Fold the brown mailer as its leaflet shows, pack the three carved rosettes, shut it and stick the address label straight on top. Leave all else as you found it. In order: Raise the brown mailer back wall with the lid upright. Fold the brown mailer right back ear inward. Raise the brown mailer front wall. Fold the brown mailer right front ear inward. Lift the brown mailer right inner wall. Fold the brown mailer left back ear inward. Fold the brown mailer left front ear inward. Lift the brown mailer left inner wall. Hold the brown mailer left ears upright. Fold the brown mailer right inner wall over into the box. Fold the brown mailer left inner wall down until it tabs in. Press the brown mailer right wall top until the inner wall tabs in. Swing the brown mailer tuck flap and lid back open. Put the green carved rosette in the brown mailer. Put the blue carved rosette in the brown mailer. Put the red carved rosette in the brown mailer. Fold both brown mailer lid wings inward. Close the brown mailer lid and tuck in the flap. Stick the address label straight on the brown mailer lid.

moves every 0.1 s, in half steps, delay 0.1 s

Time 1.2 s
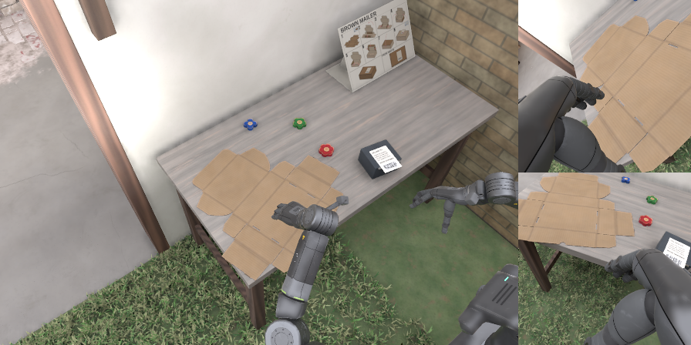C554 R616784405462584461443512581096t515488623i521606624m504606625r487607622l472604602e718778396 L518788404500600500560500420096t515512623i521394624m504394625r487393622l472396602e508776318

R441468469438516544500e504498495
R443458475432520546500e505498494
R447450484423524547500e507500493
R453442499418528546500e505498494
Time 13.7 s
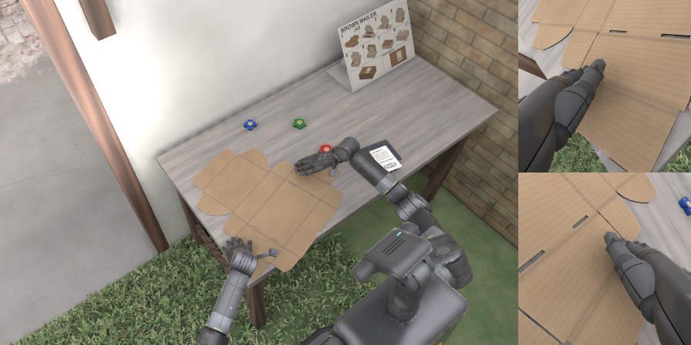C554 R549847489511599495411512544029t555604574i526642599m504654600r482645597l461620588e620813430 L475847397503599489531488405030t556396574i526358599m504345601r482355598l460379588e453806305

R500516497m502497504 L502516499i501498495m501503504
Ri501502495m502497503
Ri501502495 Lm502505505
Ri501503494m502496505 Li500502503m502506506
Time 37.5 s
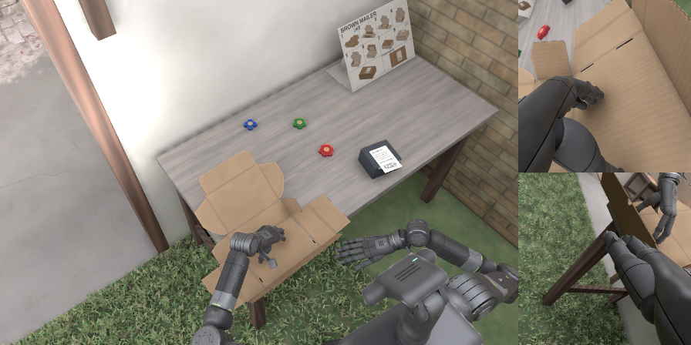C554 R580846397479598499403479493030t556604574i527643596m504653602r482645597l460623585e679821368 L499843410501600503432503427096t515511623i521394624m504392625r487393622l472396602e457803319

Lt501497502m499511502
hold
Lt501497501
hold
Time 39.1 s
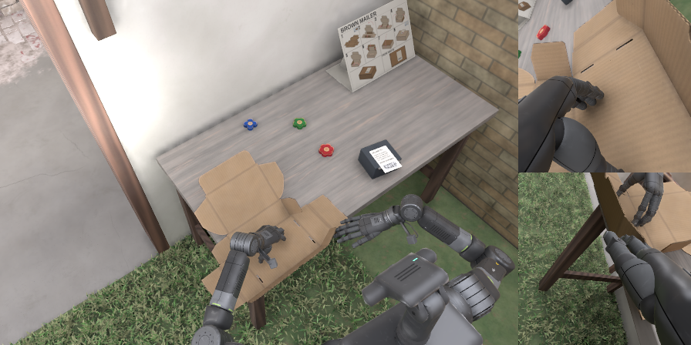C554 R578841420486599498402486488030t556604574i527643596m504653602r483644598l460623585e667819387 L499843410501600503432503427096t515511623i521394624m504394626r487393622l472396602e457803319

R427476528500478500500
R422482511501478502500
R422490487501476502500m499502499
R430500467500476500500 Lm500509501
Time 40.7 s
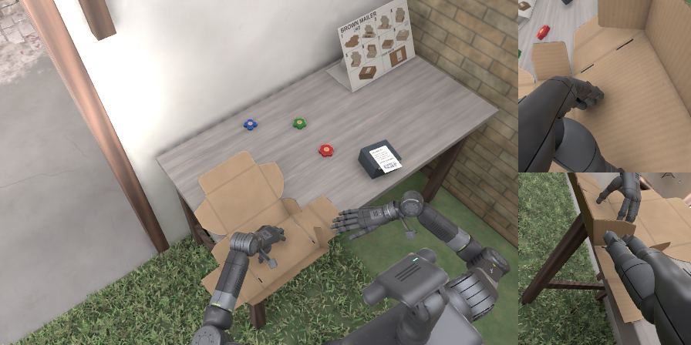C554 R581840421474597500403474500030t556604574i527643596m504654602r482645597l460623585e675820377 L499843410501600503432503427096t515510623i521394624m504395626r487393622l472396602e457803319

Rm500500499
hold
R498500501500500500500 Lm500505502
Lt500498500
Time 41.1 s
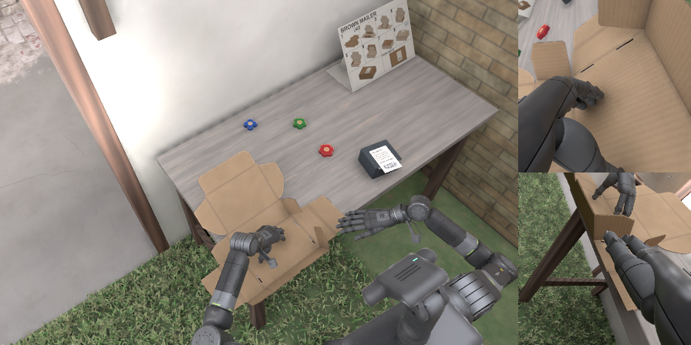C554 R582840421474597501403474501030t556604574i527643596m504653601r482645597l460623585e675820377 L499843410501600502432503427096t516510623i521394624m504394625r487393622l472396602e457803319

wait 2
R500500500
hold
R510516490501512504500
R525534480503526510500
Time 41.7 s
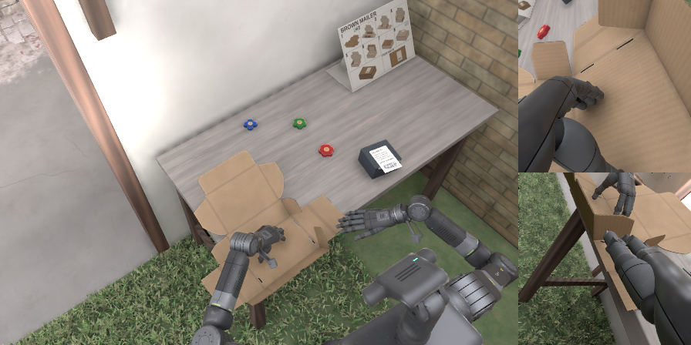C554 R582840420474597501403474502030t556604574i527643596m504653601r482645597l460623585e676820375 L499843410501600503432503427096t515510623i521394624m504394625r487393622l472396602e457803319

R536546472502536513500 Lm499504501
R536548472503536515500
R528562477503532515500
R516582484503524515500
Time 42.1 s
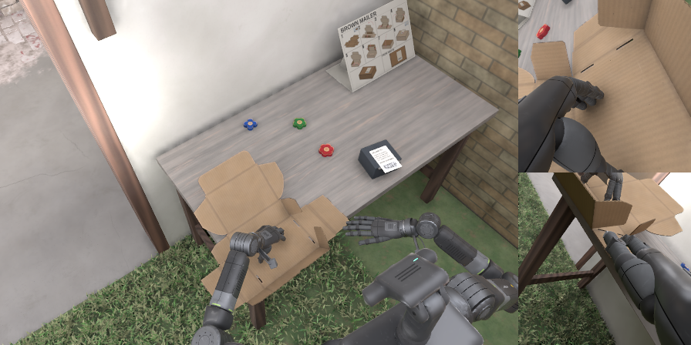C554 R588849416466593509409465523030t556604574i527643596m504653601r482645597l460623585e681825352 L499843410501600502432503427096t515510623i521394624m504394625r487393622l472396602e457803319

R502598496503516515500
R490602503505510514500
R467578526505506511500 Lm500504502
R447538550
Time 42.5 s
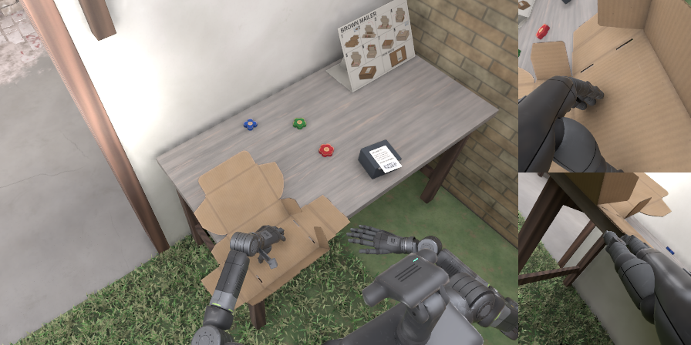C554 R589865415459590515416456531030t556604574i527643596m504653601r482645597l460623585e677830342 L499843410501600502432502427096t515510623i521394624m504394625r487393622l472396602e457803319

R454486550501498502500
R481450528500496500500e492502537
R498430511500494500500
R497424507499490498500m500499501
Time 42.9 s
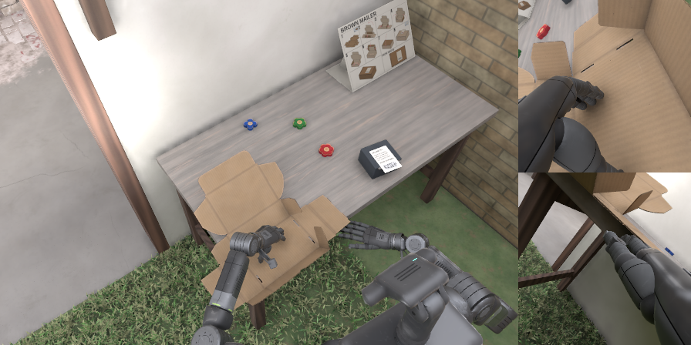C554 R581864423456588516417453530029t556604574i527643596m504653602r482645597l460623585e671834351 L499843410501600503432503427096t515510623i521394624m504394626r487393622l472396602e457803319

R490424507499484496500m500499501 Lm500503501
R486424508498480494500 Lt501498500
R480426507499474491500m499501500
R475426506497470490500i500500501
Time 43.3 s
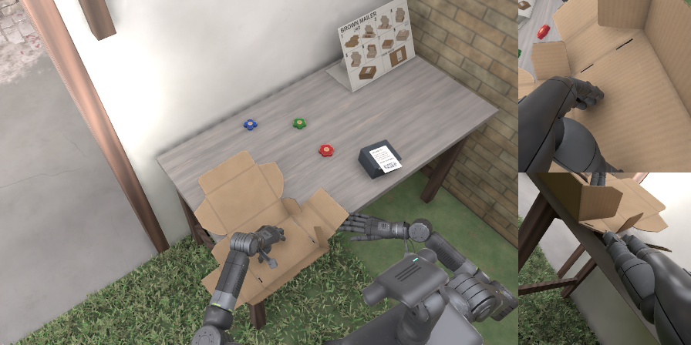C554 R579849424458590511412456521028t556604574i527643596m504651604r482645597l460623585e673829363 L499843410501600503432503427096t515510622i521394624m504394625r487393622l472396602e457803319

R468432503498468487500m500503497
R463436500498468487500m501503497
R453446492499468488500 Lt501499501
R444454486500470490500i499501499m501503497 Lm501504501
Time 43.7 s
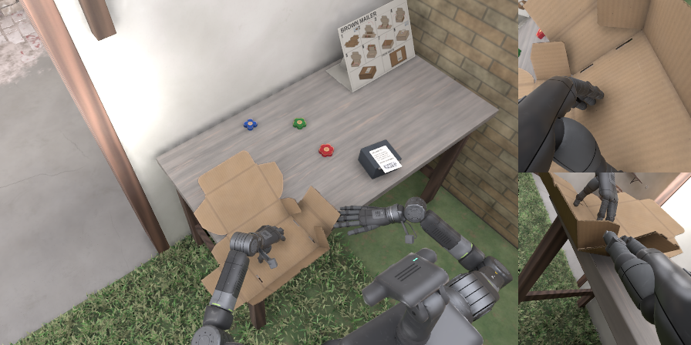C554 R573836424465594501406465501028t556604574i528643597m503651605r482645597l460623585e668823381 L499843410501600502432502427096t515509622i521394624m504393625r487393622l472396602e457803319

R435464478500476490500i498501499m502503496
R437474474500482490500i496501499m502505494
R475490486499496496500m502505494
R527508510500514503500i495502498
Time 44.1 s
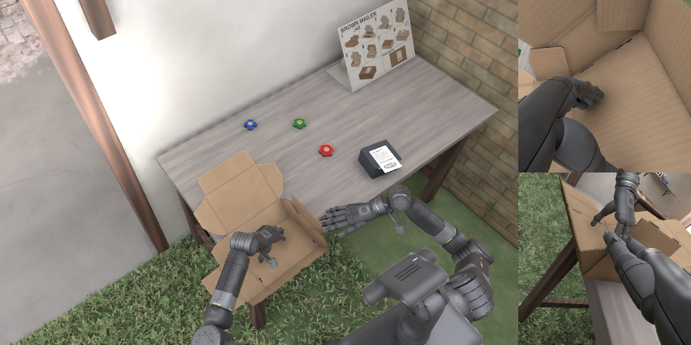C554 R562830419472596497405472486029t556604574i528643597m503652604r482645597l460623585e658822391 L499843410501600502432502427096t516510623i521394624m504394625r487393622l472396602e457802320

R567524526499526506500i499500500m502503496
R574530528499526506500i501499501m500501498e564498442 Lm501503502
R571536528500524503500i502498501m499500500e555498443
R567538526500522500500i502500500e549496448
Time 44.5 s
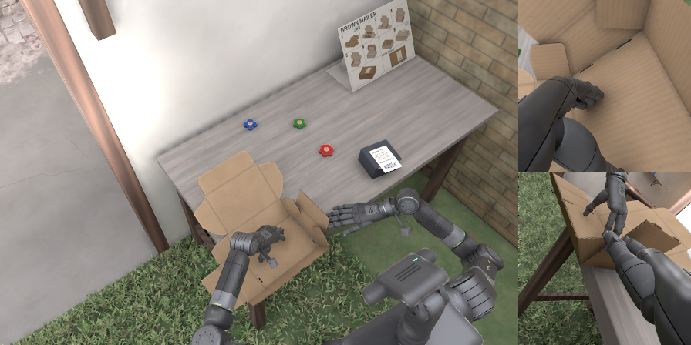C554 R574834424469595500405469501030t556604574i526643597m505655601r482645597l460623585e670821381 L499843410501600502432502427096t516509623i521394624m504394625r487393622l472396602e457803319

R562526507501514494500e545486460
R556508485500502493500
R552494473500494490500 Lt500499500
R551492468499492488500 L500514493
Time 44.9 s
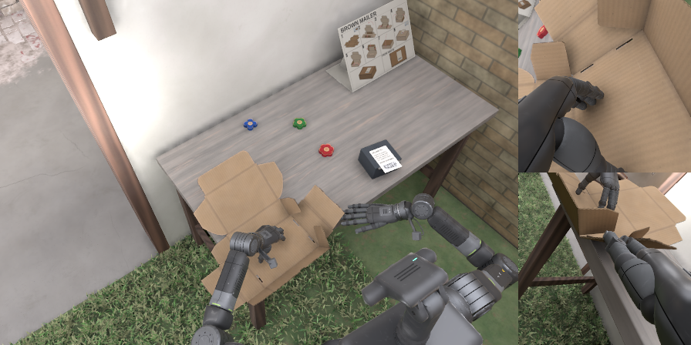C554 R586838424471596503405471508031t556604574i527644597m504655600r482645597l460623585e679817373 L499843410501600503432503426096t516509623i521394624m504394626r487393622l472396602e457803319

R534494478499494491500 L496486488494496502500m501503501
R515496490 L490450480494490502500
R499474508500488493500 L481432467497478502500t500502500
R493448517500476490500 L474444453497468502500t500503500m500498499
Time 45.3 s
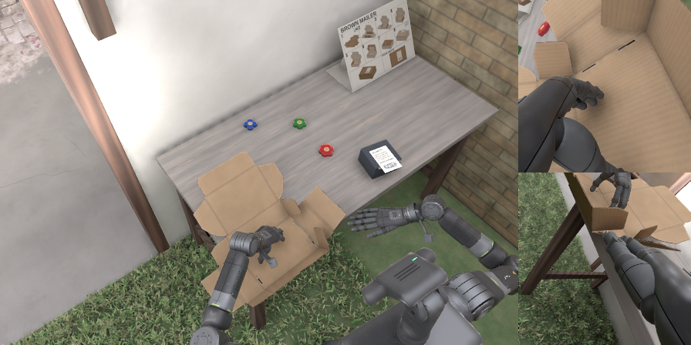C554 R592837421476597501403476504031t556604574i527644597m504655600r482645597l460623585e682814373 L497837407500600500436501423096t516508623i521394624m505396626r487393622l472396602e454799317

R477428526502470486500 L465464444496460501500t500503500m499498499e466472438
R460428523501472484500 L464474442494458499500m499498499
R437440518500480486500 L465476441497458500500
R417458508500488490500 L465478441497460500500
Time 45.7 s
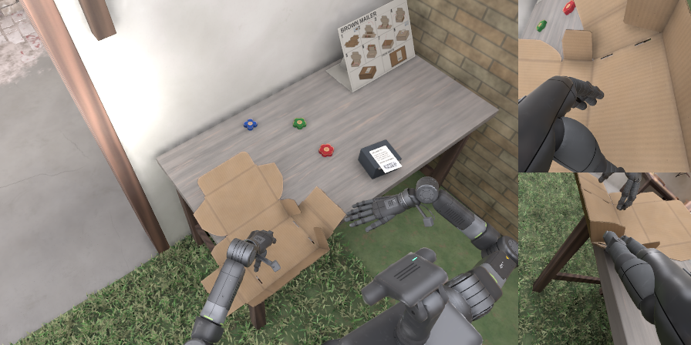C554 R587824425486599498402486486031t556604574i527644597m504655600r482645597l460623585e672808392 L491830396500600498458498409096t516512623i521394624m504394625r487393622l472396602e448795304

R405476501503496493500 L467478443497460500500
R400484498503502493500 L464476442496458501500
R399492493501506494500 L467476443496458501500
R400496488501508494500 L468476444497460500500
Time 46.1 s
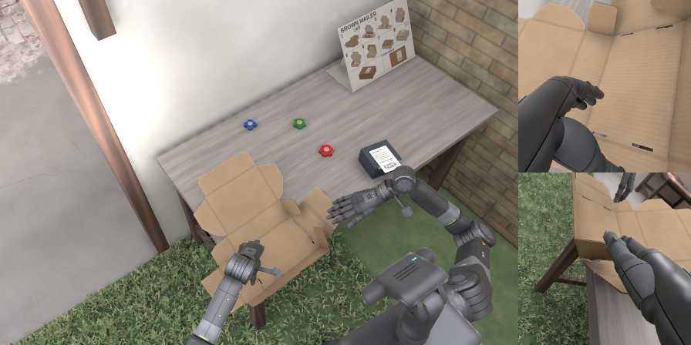C554 R569820426492600498402492483031t556604574i527644597m504655600r482645597l460623585e654810404 L484825385501600497486497401096t516512623i521394624m504394625r487393622l472396602e445791292

R400504480501512494500 L478484459497472500500
R404510473503516493500 L489492481
R408520467503520493500
R414522466503522493500
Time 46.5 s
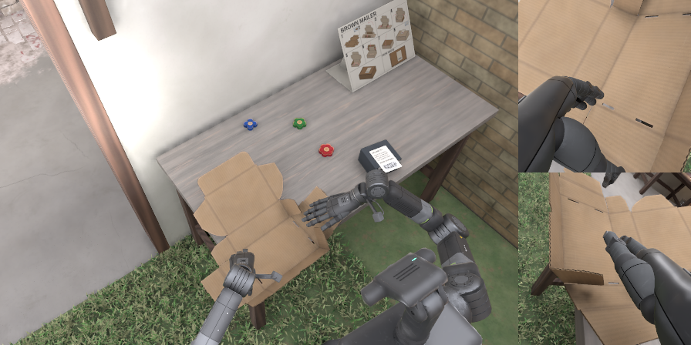C554 R549821421497600499400497492031t556604574i527644597m504655600r482645597l460623585e637812408 L480823378502600495502495400096t516512623i521394624m504394625r487393622l472396602e445789287

R439516473501516494500 L502500499500500500500
R474506487 L502500499
hold
hold
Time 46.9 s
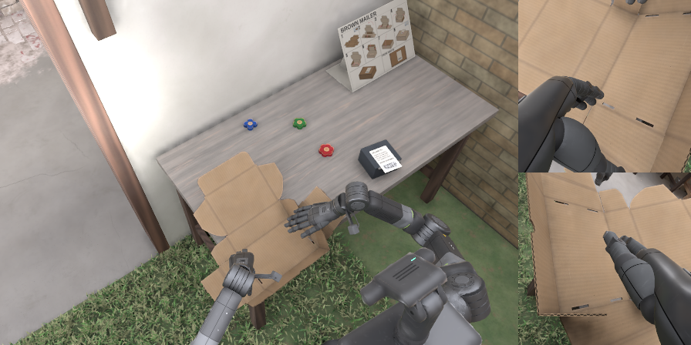C554 R539824417501600500400501501031t556604574i527644597m504655600r482645597l460623585e629813409 L480823378502600495502495400096t516512623i521394624m504394625r487393622l472396602e445789287

R502500499
hold
hold
R503500498
hold
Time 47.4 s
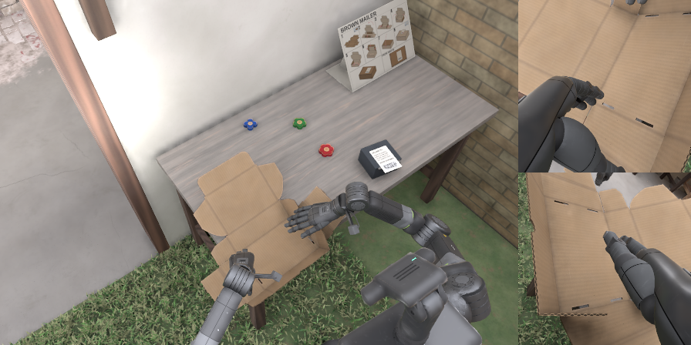C554 R539824417500600500400500501031t556604574i527644597m504655600r482645597l460623585e629814408 L480823378502600495502495400096t516512623i521394624m504394625r487393622l472396602e445789287

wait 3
Lt503498501i500499500m500499500l500503502
Lt527483502i502489495m500492499r500497499l500502502
Lt553452492i503477487m500482496r499488496l498497499
Lt555424472i505471479m500469488r497475487l494490493
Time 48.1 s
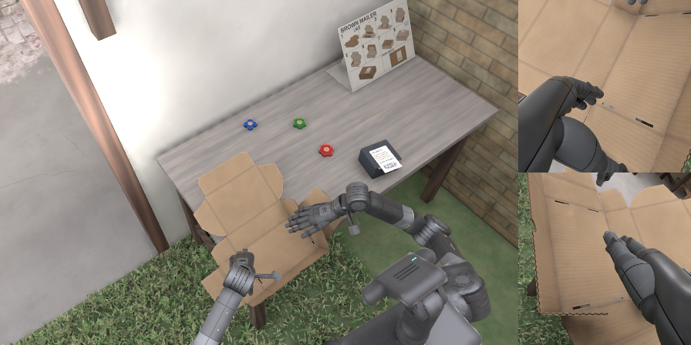C554 R539824417500600500400500501031t556604574i527644597m504655600r482645597l460623585e630814408 L480823378502600495502495400096t533503625i522388622m504389625r487391621l472397603e445789287

Lt523412455i504473479m501464480r496473484l490484486
Lt489431460i503485486m501479487r496478483l491483484
Lm500489491r498488489l494488488
Lt484485492i501496496m500494494r499492492l497494493
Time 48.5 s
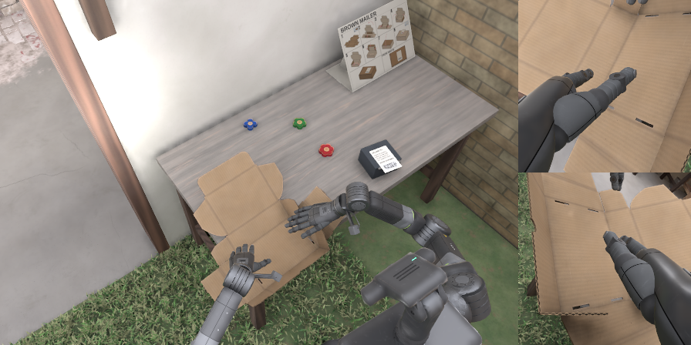C554 R539824417500600500400500501031t556604574i527644597m504655600r482645597l460623585e630814408 L480823378502600495502495400034t568406580i526361603m505352607r483361603l462382591e445789288

Lt492495498
R490512493500506500500 L485510496503502500500t495497500r500498498l499498497
R465540478499514496500 L452530488507506500500i500497496l499499499
R445566468500518493500 L422550480514508500500t498499499i500497496
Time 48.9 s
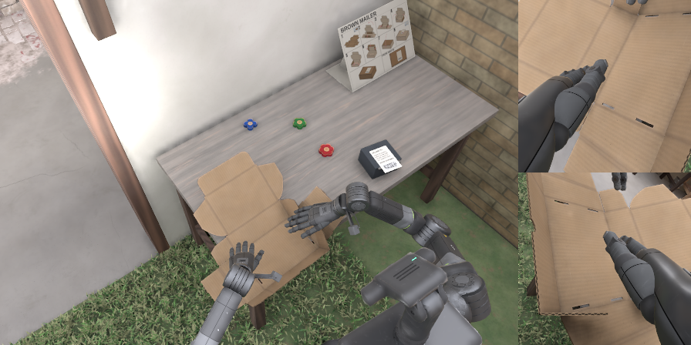C554 R538826416501600500400501504031t556604574i527644597m504655600r482645597l460623585e628815407 L479824378501600496501496400029t557397576i527358600m504347602r482355597l460377585e445789283

R438576468500518493500 L410558478517510500500
R447578477501514494500 L409560479517512500500l500499499
R461572486 L412558480517512500500i500496496l500499498
R481562494500502500500 L410558478517510500500
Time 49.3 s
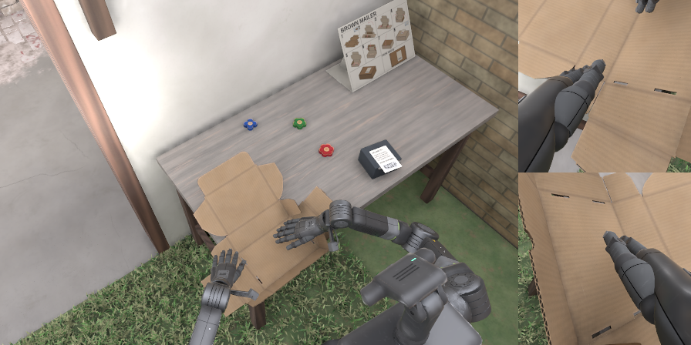C554 R527841411506600499401506515031t556604574i527644597m504655600r482645597l460623585e619822403 L461836374502600507493507400029t555396575i527358599m504347602r482355597l460376585e446786269

R500548497 L413558478516510501500
R510534497 L426550482514508502500i500501501l500499499
R512518499m500499501 L459526490
R510512497m500498502
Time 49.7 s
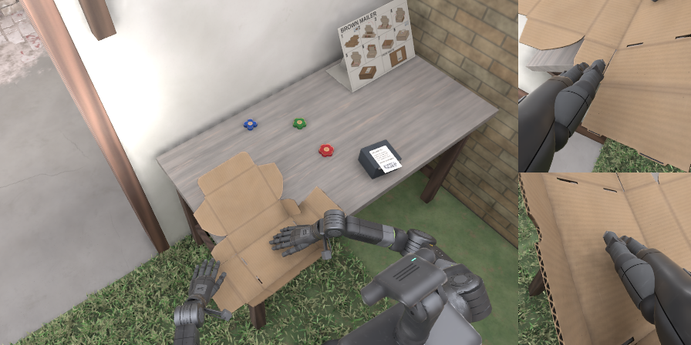C554 R526849410505600499401505515032t556604574i527644597m504657597r482645597l460623585e621824401 L445846371502599517487517402030t555396575i527356596m504347602r482355597l460377586e447786264

Ri500501499m500497503 L501498502l500499498
Rm500496504
Ri499499501m501496505
Rm501495505 Ll500499499
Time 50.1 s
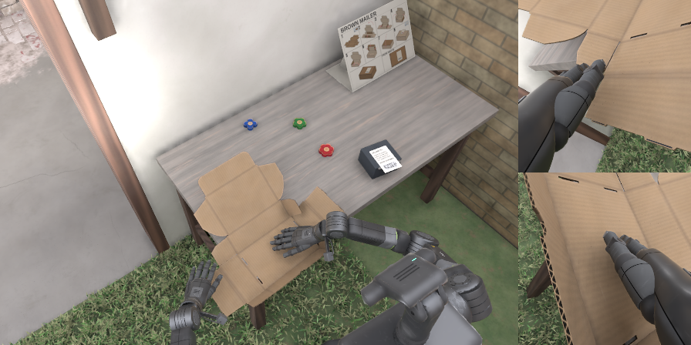C554 R526850410503600500401503515032t556604574i527645595m504657598r482646596l460623585e622825400 L444847371502598517487517402030t555396575i527356597m504347602r482355597l460378586e447786264

Rm501495506r501499501
Rm501494506 Ll499498498
R506508501m500494505 L502498503l499498498
Rm500494505
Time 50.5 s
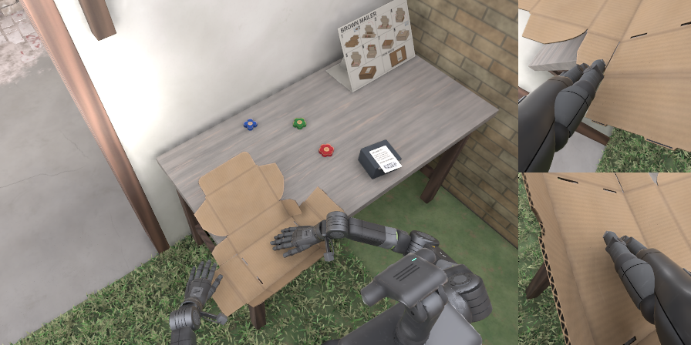C554 R526850410502600500401502515031t556604574i526644597m505656599r483645597l460623585e623825400 L444847371502598517487517402030t555396575i527356597m504347602r482355597l460377585e447786264

Rm500495503 L502498503
Rm500493506r499500500 Ll500501500
Ri501500500m500493507 Ll500501501
Rm500493508
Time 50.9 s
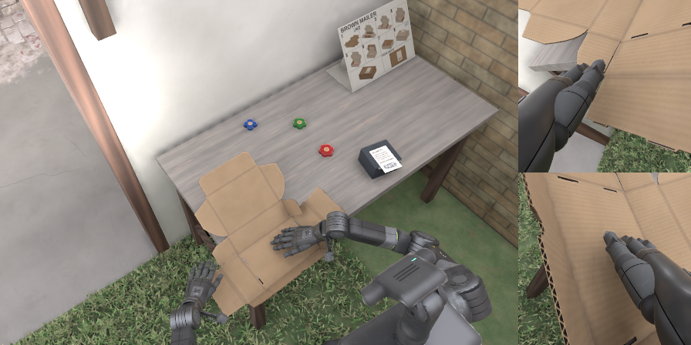C554 R527850410503600500401503515031t556604574i526644596m505656597r483645597l460623585e623825400 L444847371502598517487517402030t555396575i527356597m504347602r482355597l460376584e447786265

Ri501499500m500493509r500499501 L500500503502502499500
L482516520510508497500
Ri500499501m500492510 L464536543519518496500
Ri500499502 L457548560525524494500
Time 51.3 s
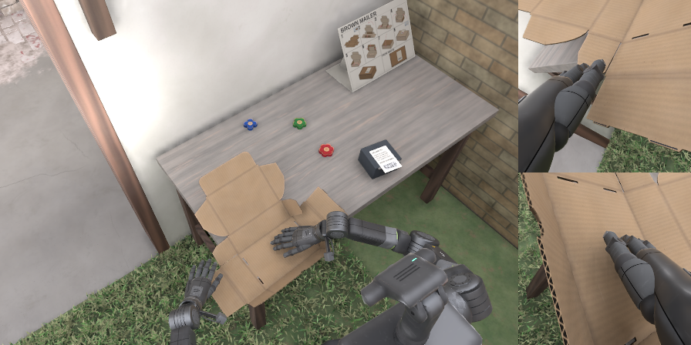C554 R527850410503600500401503515031t556604574i527643596m505656598r483645597l460623585e623825400 L442848374504598521484522404030t555396575i527356597m504347602r482355597l460377585e447791268

Ri500500501m500491510r499500501 L463546568527526493500e516584577
L491534577522528497500e519572589
Rm499491510 L519518582516528498500e519552595
Rm500491511 L535484549
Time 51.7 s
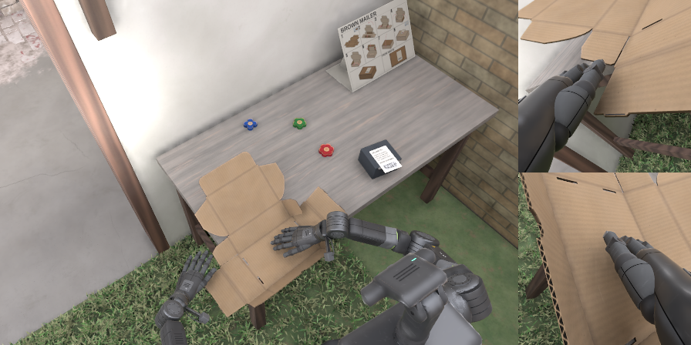C554 R526850410502600500401502515031t556604574i527643597m505655599r482645598l460623585e623825400 L438856388514593535468538413030t555396575i527357597m504347602r482355597l460377585e451805285

Ri500500499m500491511r500496503 L530452501501502502500
Rm501491510 L534438466495494503500t502500500
Rm501490510r501499501 L540442457491492504500t501500500i501499499
Rm501490510r501502498 L550452457486490505500
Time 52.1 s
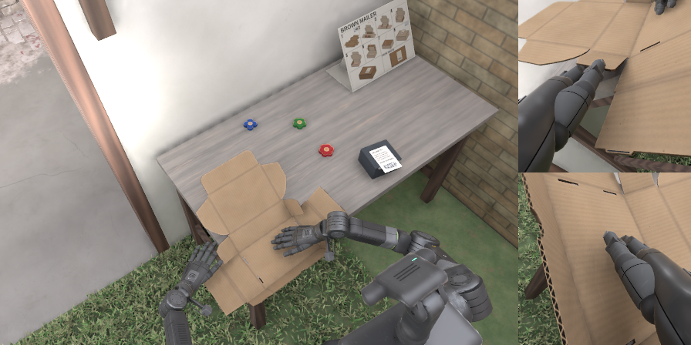C554 R526849410502600500401502515030t556604574i527643597m503654601r482642600l460623585e623825400 L445848389513593535466537414029t556396575i526357598m504347602r482355597l460377585e448798278

L558456461483490504500i501499498
Rm501490510r500502498 L565458471483492504500
Ri500500501r500501499 L570460484486496505500i502499498
Rm501490511 L572470508490498503500
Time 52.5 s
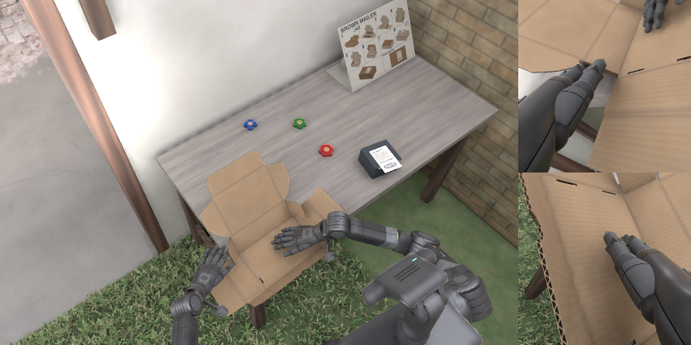C554 R526849410502600500401502515030t556604574i527643596m504654601r482645597l460623585e623825400 L456840381508596525470526408029t556396575i526357597m504347602r482355597l460377585e446789271

Rm502490511 L570482529494500502500i502500500
L561502547
L551518557i501500500e503528562
Rm502490510 L535536563i499500500
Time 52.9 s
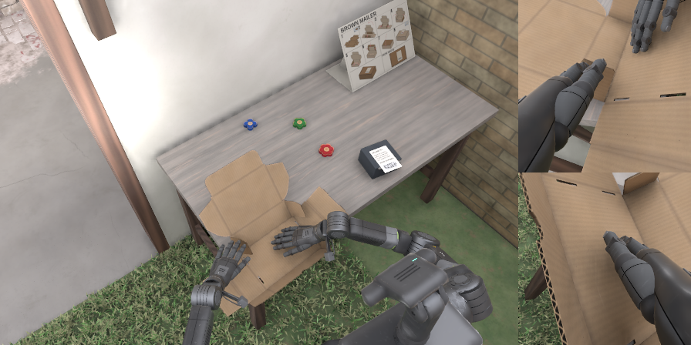C554 R526849410502600500401501515030t556604574i527643597m504654601r482645597l460623585e623825400 L468838387506597522470523407030t556396575i528357596m504347602r482355597l460377585e446792280

Rm502491510 L519540558
L502516516
Rm501491509 L487480468
Rm501490510 L474456435m501500500
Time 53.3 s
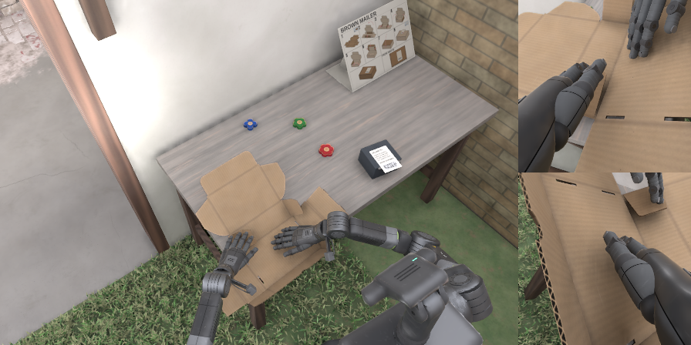C554 R526849410501600500401501515030t556604574i527643597m505654601r482645597l460623585e623825400 L471843395507597522470523407030t556396575i527357596m504346601r482355597l460377585e446794284

L472456427
R503510498 L471466425497498500500
Rm501490510 L467478423496494501500
L464486422494492502500
